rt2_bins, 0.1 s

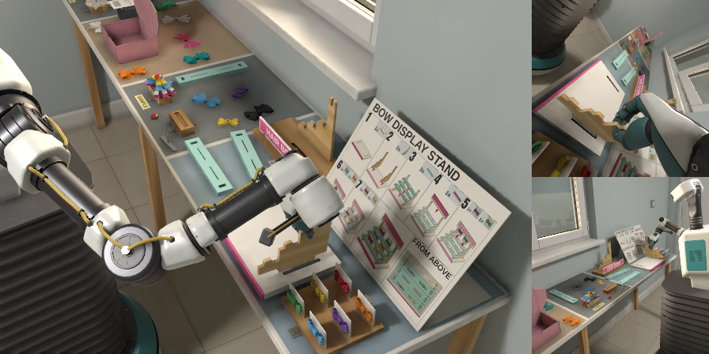R 480 -520 882, 34 -2 -94, 10 99 1, 3, tips 15 37 124, 23 55 125, 7 55 125, -10 43 56, -22 42 51. Base. Camera -67 -1168 1735, 44 63 -64, 82 -57 0

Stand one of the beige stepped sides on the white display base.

0 129 127 128 128 128 128 254 128 128 128 128 128 128 128 128 128 128 128 128 128 128 128 128 128 128
